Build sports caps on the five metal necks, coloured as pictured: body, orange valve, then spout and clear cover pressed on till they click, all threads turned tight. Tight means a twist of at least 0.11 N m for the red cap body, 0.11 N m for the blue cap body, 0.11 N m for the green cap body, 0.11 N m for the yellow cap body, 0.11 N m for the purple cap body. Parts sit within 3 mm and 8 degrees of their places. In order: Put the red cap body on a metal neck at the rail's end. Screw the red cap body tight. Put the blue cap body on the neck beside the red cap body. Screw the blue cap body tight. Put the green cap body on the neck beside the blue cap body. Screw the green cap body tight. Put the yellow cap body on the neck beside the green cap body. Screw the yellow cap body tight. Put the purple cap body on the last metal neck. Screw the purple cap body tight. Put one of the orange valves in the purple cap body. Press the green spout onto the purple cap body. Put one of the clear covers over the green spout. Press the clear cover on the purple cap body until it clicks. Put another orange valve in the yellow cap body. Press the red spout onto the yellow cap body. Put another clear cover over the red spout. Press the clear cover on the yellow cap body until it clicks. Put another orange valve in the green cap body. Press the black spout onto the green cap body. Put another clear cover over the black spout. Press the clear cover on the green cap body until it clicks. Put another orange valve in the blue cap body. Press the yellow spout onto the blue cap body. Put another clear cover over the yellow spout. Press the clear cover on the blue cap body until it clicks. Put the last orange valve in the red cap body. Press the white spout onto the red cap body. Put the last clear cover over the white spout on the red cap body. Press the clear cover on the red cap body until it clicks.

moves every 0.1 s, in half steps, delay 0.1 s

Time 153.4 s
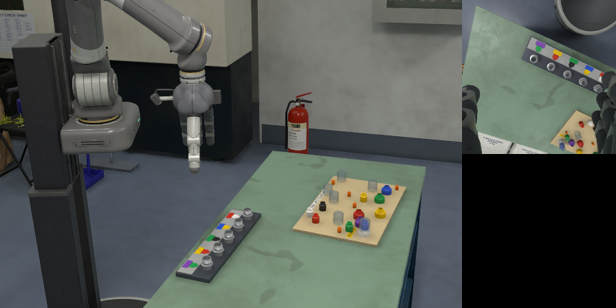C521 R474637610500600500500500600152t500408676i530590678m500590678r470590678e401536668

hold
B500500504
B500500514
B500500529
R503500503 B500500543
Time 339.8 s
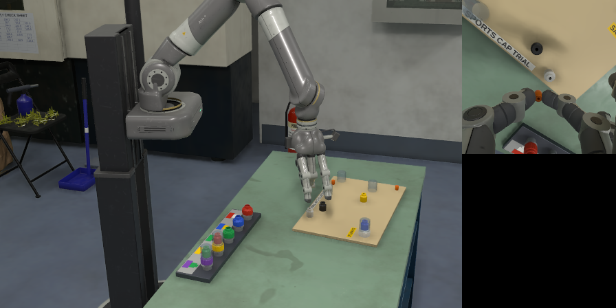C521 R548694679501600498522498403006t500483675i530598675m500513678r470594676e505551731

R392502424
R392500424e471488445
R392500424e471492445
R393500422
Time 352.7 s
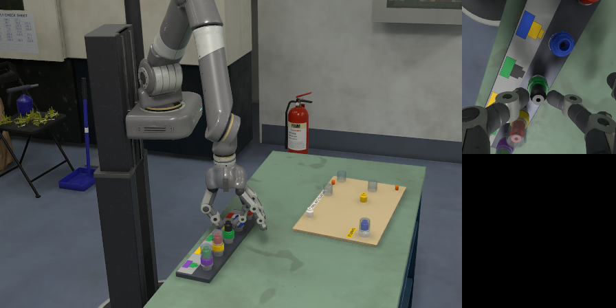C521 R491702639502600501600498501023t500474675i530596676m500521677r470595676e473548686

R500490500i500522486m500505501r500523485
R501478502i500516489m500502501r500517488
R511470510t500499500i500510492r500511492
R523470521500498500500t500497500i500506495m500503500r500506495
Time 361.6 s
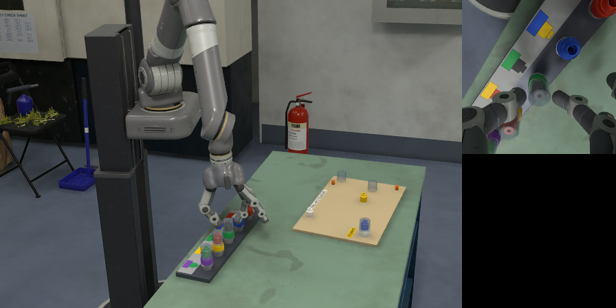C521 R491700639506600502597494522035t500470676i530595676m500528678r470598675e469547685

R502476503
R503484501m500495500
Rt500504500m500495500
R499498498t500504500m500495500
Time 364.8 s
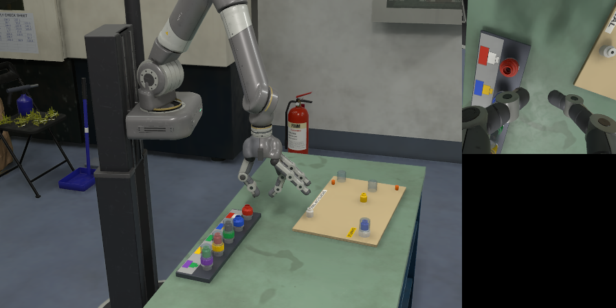C521 R520693670502600500598498483024t500475675i530624657m500522678r470625657e484541711

R596500603500538500500
R596500603500536500500
R596500603502536499500
R596500603502538499500
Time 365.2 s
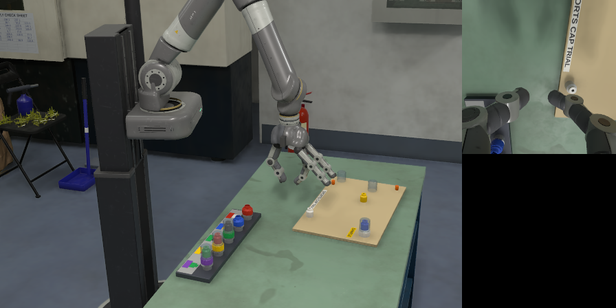C521 R541693692502600499590498455024t500475675i530624657m500522678r470625657e494543728

R595500601500538500500
R595502601500538500500
R595504601500536500500
R589512595501534497500
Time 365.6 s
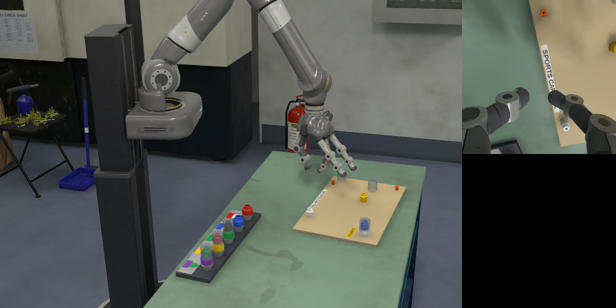C521 R562693715501600499573499431024t500475675i530624657m500522678r470625657e503549745

R581520586501532497500
R559526562500524500500
R538528538500514500500
R517522516501506497500
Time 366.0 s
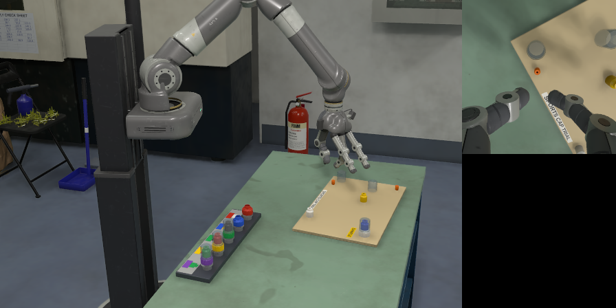C521 R578698731500600498557499418024t500475675i530624657m500522678r470625657e511559758

R502514503
hold
R500502500
hold
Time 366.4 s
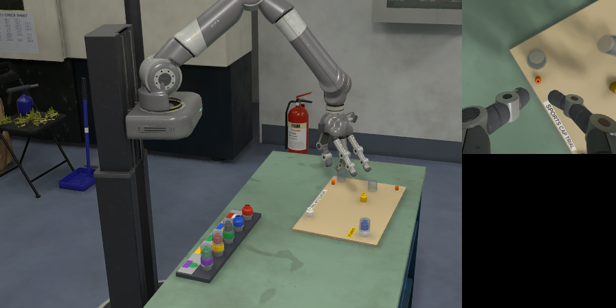C521 R579700733501600498555498417024t500475675i530624657m500522678r470625657e513562760

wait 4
R501498497
hold
hold
hold
R500510500
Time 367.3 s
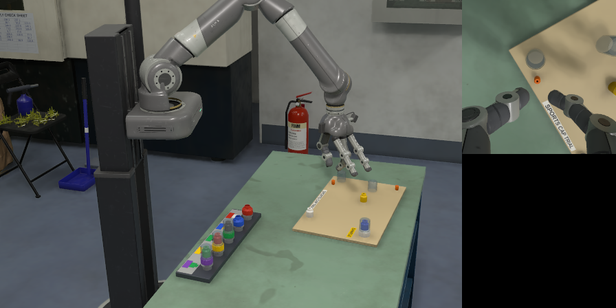C521 R579700732501600499556498417024t500475675i530624657m500522678r470625657e513562759

R500522500
R500538500
R500548500
R498546501
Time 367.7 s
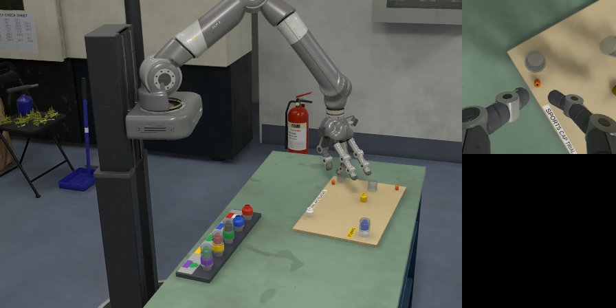C521 R579705732501600498556498417024t500475675i530624657m500522678r470625657e515565759

R498536501t500503500m500496500
R499524498t500504500m500495500
R499514498m500495500
R500508500t500504500m500495500
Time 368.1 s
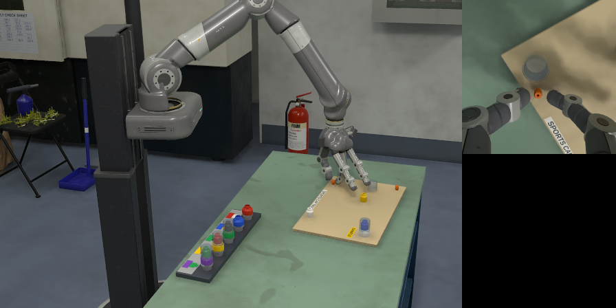C521 R579713732501600498556498417020t500477675i530624657m500520678r470625657e518570759

Rt500504500m500495500
R500502500t500504500m500495500
Rt500504501m500495500
Rt500499500m500499499
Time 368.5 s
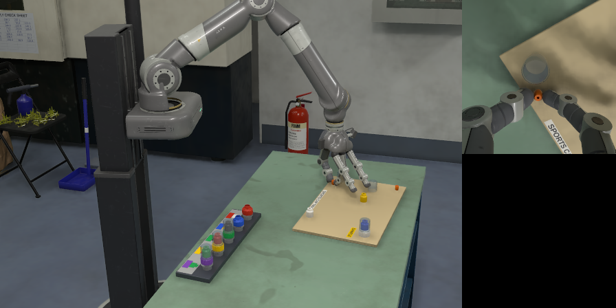C521 R579714732501600499556498417010t500481675i530624657m500514678r470625657e519570758

Rt500503499i500498502m500494497r500498502
Rt500506497i500493506m500489495r500494505
Rt500509496m500486494r500493506
Ri500492506r500493506
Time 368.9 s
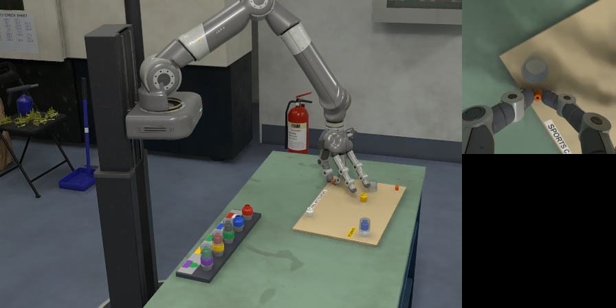C521 R579714732501600499556498417008t500481675i530622659m500512677r470623659e519570758

Ri500492506r500492506
Ri500492506r500492506
Ri500492505r500492506
Ri500492505r500492505
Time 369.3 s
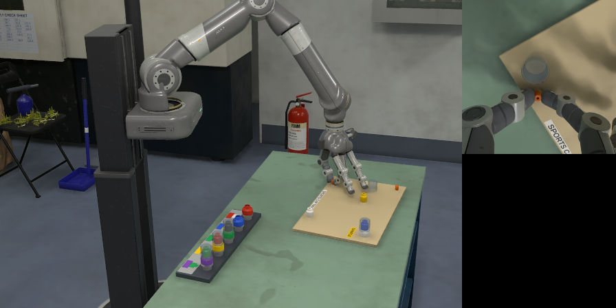C521 R579714732501600499556498417007t500482675i530613667m500512677r470613667e519570758

Ri500492505r500495503
Ri500492505
Ri500492504r500496502
hold
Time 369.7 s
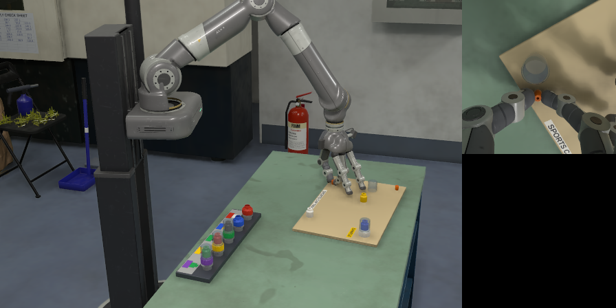C521 R579714732501600499556498417007t500482675i530603673m500512677r470606671e519570758

Rr500495503
Ri500496501r500495502
hold
hold
R500488500r500496502e495494508
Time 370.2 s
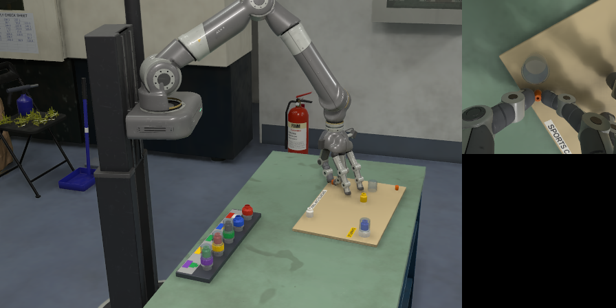C521 R579714732501600499556498417007t500482675i530594676m500512677r470598675e519570758

R499472498e486484508
R486446490e474462500
R470428471
R447426448
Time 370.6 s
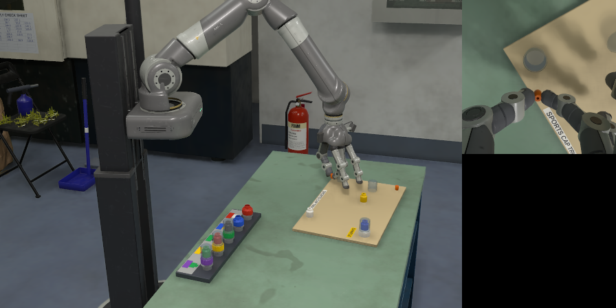C521 R577706730501600498556498417006t500482675i530594676m500512677r470595676e516566759

R423438428501500502500
R409462413
R402482406
R399494405
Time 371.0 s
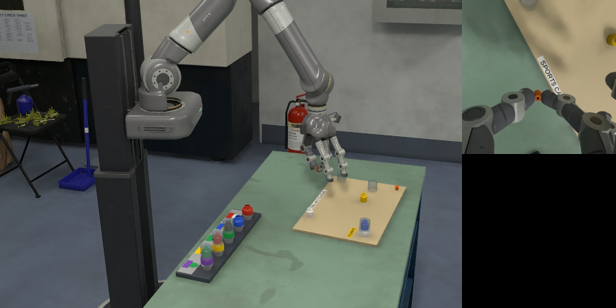C521 R560695714502600499556498417006t500482675i530594676m500512677r470595677e505552751

R399500405501500502500
R399502405
R401500404
R401500404
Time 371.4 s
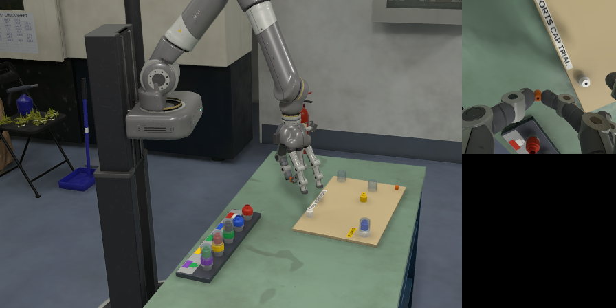C521 R538694693501600500556499417006t500482675i530594676m500512677r470595677e498545736

R399500405
R399500405501500502500
R400500407
R408502411499500503500e478504445
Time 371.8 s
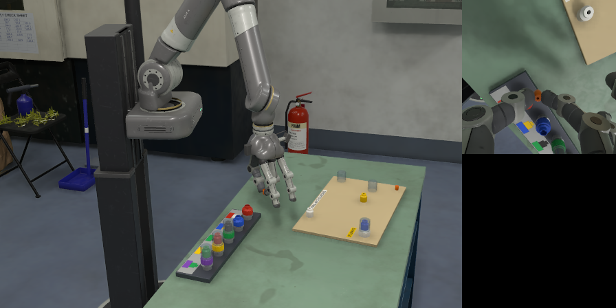C521 R516694672501600501556500417006t500482675i530594676m500512677r470595677e490542720

R416502420e484506451
R438506442e489508460
R461508463501502502500
R483508484
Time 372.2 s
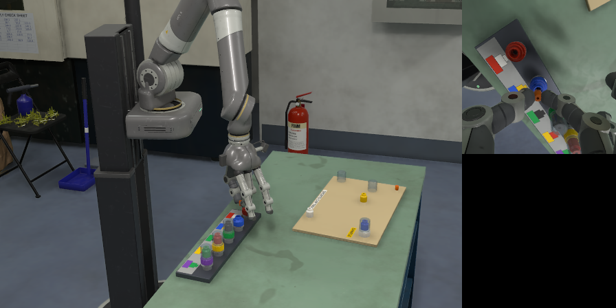C521 R499695657501600501556500417006t500482675i530594676m500512677r470595677e486542709

R496506498498500501500
hold
R500500500
hold
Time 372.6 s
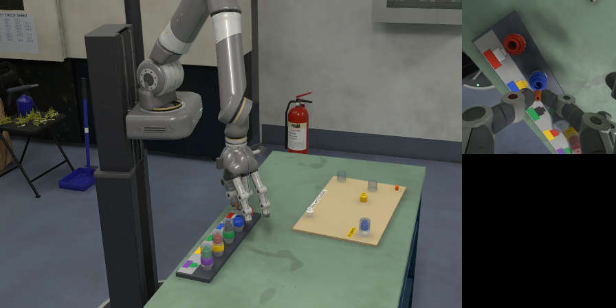C521 R498696656500600501556500417006t500482675i530594676m500512677r470595677e486543707

hold
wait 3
R499500503
hold
hold
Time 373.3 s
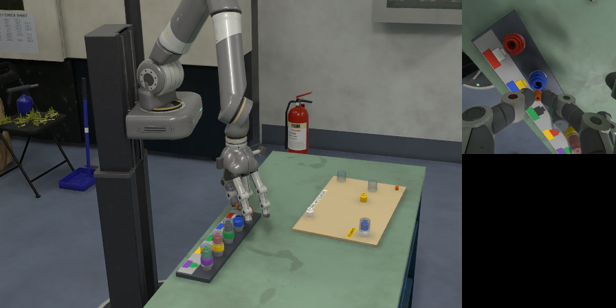C521 R498696656500600500556500417006t500482675i530594676m500512677r470595677e486543707

hold
R500508500499500498500t500511496i500501500m500483493
R500516500496500498500t500512496
R500524500m500482492
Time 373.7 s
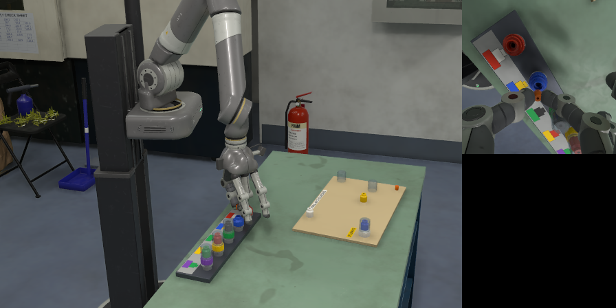C521 R498698656501600500556499417006t500483675i530595676m500512677r470595677e486543706

R500530500
R500530500
R500522500
R500516500
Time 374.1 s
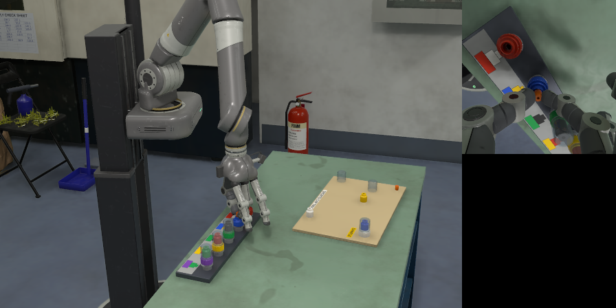C521 R498704656501600499555499417006t500483675i530595676m500512677r470595677e488546702

R500512500
hold
hold
R501506502t500508497m500487495
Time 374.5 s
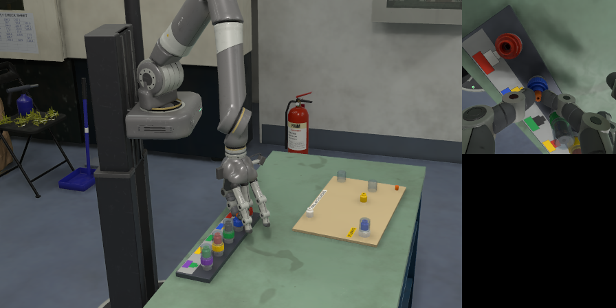C521 R498704656501600499556498417006t500483675i530595676m500512677r470595677e488547701

R500500500t500503499m500495498
Rt500499500m500501500
Rt500498500m500502500
Rt500497500m500503500
Rt500496500m500504500
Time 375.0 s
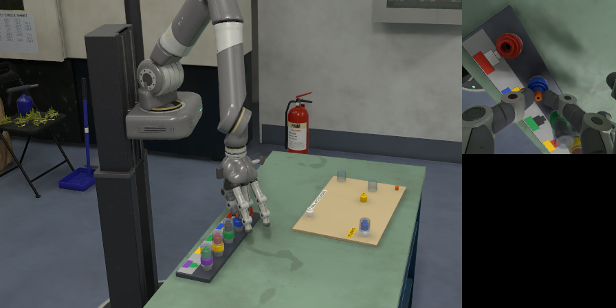C521 R498704656501600499556499417010t500481675i530595676m500514677r470595677e488547701

Rt500493500i500514493m500508500r500515492
Rt500492501i500520489r500522487
R498498501t500495501i500522486r500522486
R498486501t500499501i500515489m500502501r500514490
